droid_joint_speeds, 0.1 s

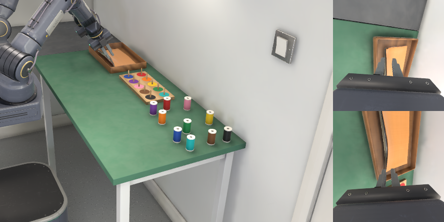R joints -36 60 4 80 -60 43 -11, 559 111 857, 50 -1 -87, 87 0 50, 13. L joints 7 30 -7 104 -29 14 -82, 559 311 859, 50 0 -87, 87 0 50, 20. Torso joints 457. Base. Camera -158 -1697 1617, 44 76 -48, 88 -48 6

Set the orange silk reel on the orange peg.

[-0.01, -0.04, 0.01, 0.04, 0.01, 0.01, 0.00, 0.82, 0.01, -0.06, 0.02, 0.04, 0.00, 0.03, -0.01, 0.82, -0.001, 0.000, 0.000, 0.00]
